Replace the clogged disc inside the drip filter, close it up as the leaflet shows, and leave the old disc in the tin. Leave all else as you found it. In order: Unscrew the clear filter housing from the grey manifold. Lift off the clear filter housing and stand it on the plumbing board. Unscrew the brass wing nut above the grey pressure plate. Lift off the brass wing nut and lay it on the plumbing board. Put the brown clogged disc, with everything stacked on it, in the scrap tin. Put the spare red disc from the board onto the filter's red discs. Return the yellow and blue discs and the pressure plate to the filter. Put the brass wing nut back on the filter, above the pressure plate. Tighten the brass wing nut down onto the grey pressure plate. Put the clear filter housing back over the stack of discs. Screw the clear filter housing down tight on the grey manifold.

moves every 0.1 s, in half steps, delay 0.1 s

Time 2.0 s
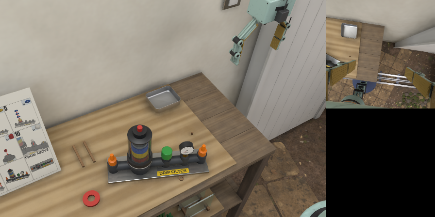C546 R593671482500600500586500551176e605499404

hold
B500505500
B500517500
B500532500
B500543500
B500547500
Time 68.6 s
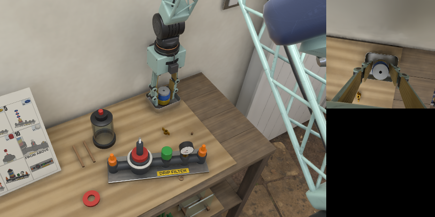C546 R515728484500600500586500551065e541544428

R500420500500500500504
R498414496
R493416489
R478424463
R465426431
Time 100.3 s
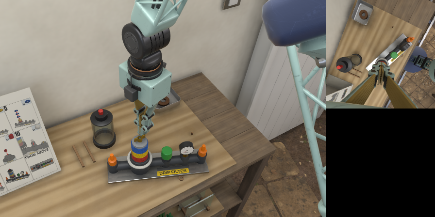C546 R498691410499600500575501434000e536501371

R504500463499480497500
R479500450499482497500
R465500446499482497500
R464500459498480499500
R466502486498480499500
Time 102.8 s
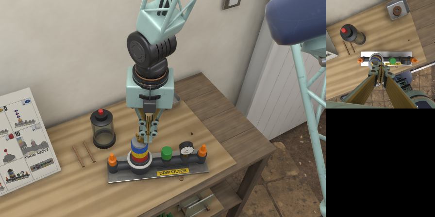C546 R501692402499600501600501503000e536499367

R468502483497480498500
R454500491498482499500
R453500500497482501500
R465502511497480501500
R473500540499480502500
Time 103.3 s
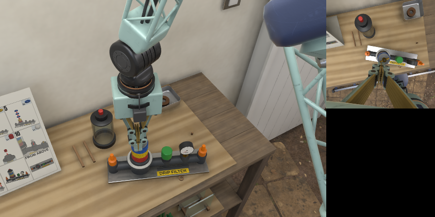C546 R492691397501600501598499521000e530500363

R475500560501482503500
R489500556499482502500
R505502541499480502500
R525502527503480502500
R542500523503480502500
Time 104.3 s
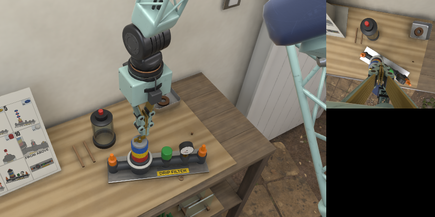C546 R498692409499600500583501555000e535501371

R507498462501482498500
R483502466499480497500
R467502466498480499500
R462500474498480499500
R463500491498480499500
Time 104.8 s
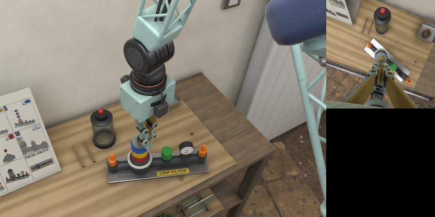C546 R499692398500600501572500569000e534499365

R456502518497482501500
R448502539499482502500
R458500545499482502500
R484500534499480502500
R507504537501480503500
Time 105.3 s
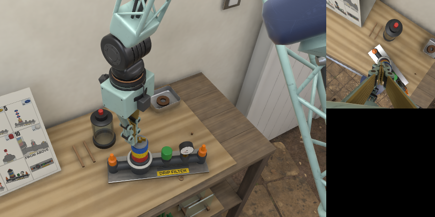C546 R487692402501600500559499581000e528502366

R520502543501482503500
R528498534502482501500
R530500521502480501500
R532500501502480501500
R534496490503478499500
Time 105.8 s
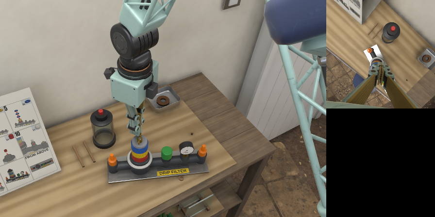C546 R492692411500600499542501591000e532503372

R523478489503456499500
R508462491501432498500
R492468479499420497500
R484486462499426497536
R487498471501454498500
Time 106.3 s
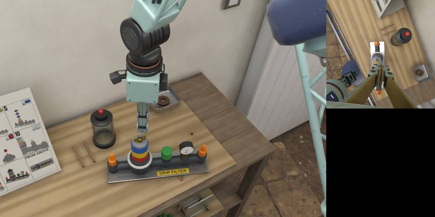C546 R496686408499600500495500600000e537498367

R497498489500484500500
hold
hold
hold
hold
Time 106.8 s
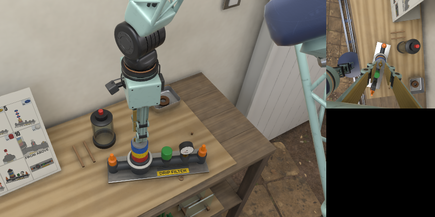C546 R495686404500600500474500597036e536498364

hold
R500512500500476500500
R500524500500456500500
R500530500500468500500
R500526500500490500464
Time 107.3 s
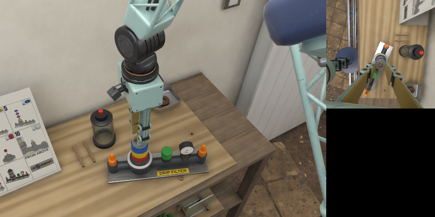C546 R494689404500600500456500590036e535499366

R500518500
hold
hold
hold
hold
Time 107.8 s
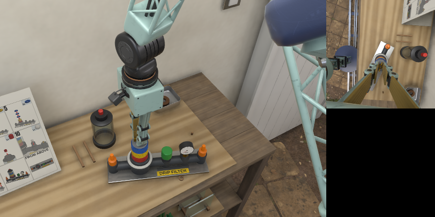C546 R495692404500600500455500589016e532502369

R500498500500506500500
R500498500500534500500
R500498500500566500500
R500498500500580500500
R500498500500580500500
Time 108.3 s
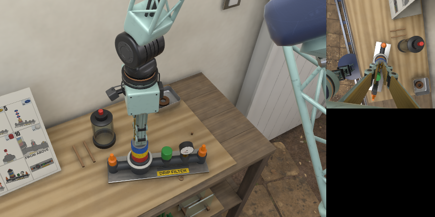C546 R495692404500600500487500599015e532502368

R500498500500582500500
R500498500500582500500
R500498500500580500500
R500498500500582500500
R500498500500582500500
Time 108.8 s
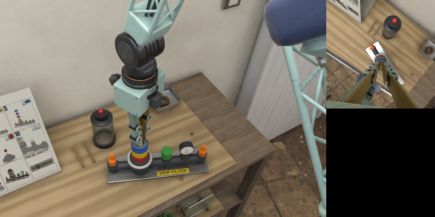C546 R495692404500600500560500580015e532502368

R500498500500582500500
R500498500500578500500
R500498500500548500500
R500498500500516500500
hold
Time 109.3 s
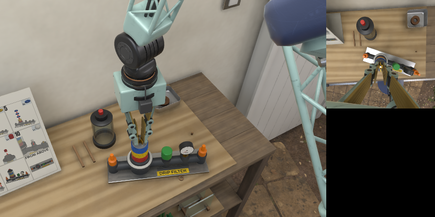C546 R495692404500600500595500532015e532502368

hold
hold
hold
hold
R500496500
hold
hold
R500496500500500500521
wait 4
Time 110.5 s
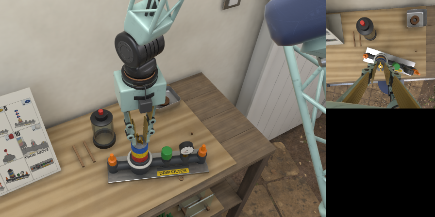C546 R495692404500600500595500532036e532501368

hold
R501492498500500500540
R500478500500500500540
R499462502500500500540
R495450504500500500536
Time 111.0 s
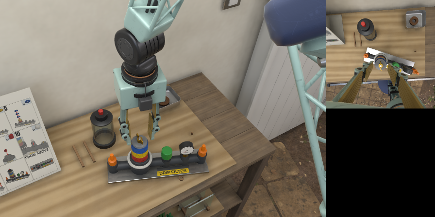C546 R494689404500600500595500532067e534500367

R480450518
R455458538498502499500
R429476562
R410490578
R402506583
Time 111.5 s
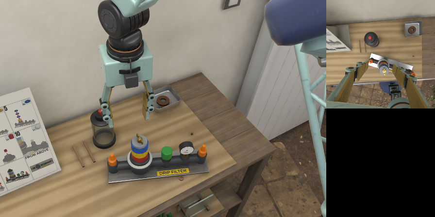C546 R483678414500600500595500531096e536498364

R405520582
R418532572
R436538555
R459540536504502505500
R481538516
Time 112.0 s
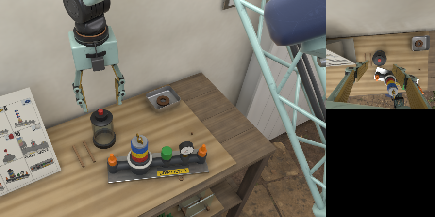C546 R462684432502600498595499531096e521512378

R495526504
R499514502
hold
hold
hold
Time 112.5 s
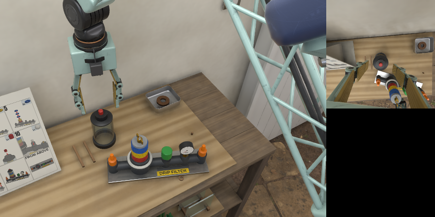C546 R461689433500600500595500530096e518516380

hold
hold
R500502500
hold
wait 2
R501508498
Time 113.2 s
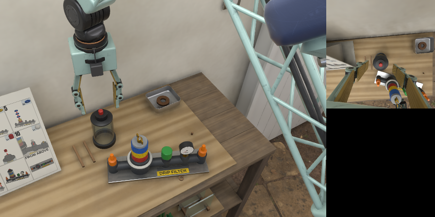C546 R461689433500600500595500530096e518516380

R501522498
R500540500
R499556502
R500566500
R500564500
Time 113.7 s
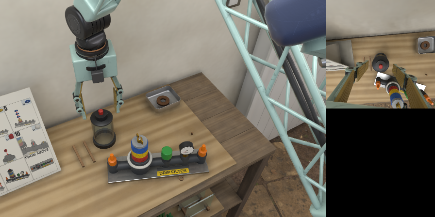C546 R461697433500600500595500530095e514520384

R501550498
R500534500
R501518498
hold
hold
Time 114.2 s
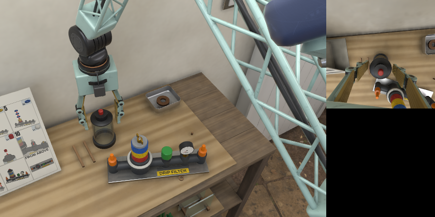C546 R461709433500600500595500530096e509527388

R500498500500500500460
R500500500500500500460
R500500500500500500460
R502500501500500500460
R500500500500500500460
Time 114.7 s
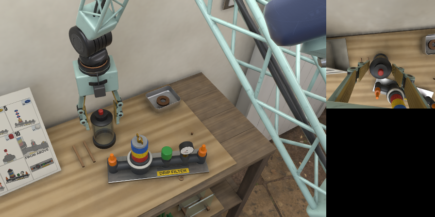C546 R461709433500600500595500530081e509527388

R500500500500500500490
R500500500500500500490
R500500500500500500490
hold
hold
hold
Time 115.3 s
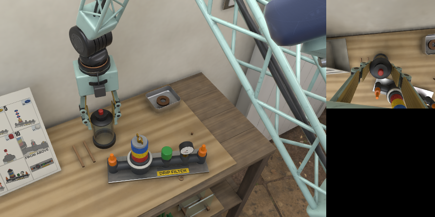C546 R461709433500600500595500530074e509527388

hold
R500486500500490500500
R500468500500478500500
R503450499500460500500
R503442499500444500500
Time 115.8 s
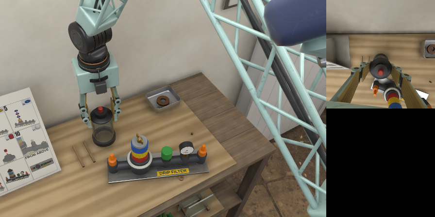C546 R461704433500600500591500542074e511525387

R505440496500434500500
R507440493501430498500
R511442490499426497500
R515444488499422497500
R518446485498420499500
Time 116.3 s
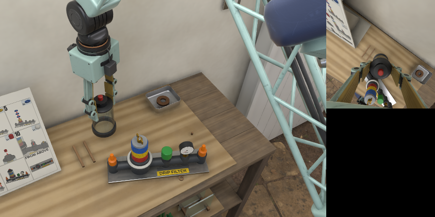C546 R463688431500600501546500589074e518515380

R520448482498418499500
R524452480498420499500
R524458480498420499500
R525460478498420499500
R527460475499420497500
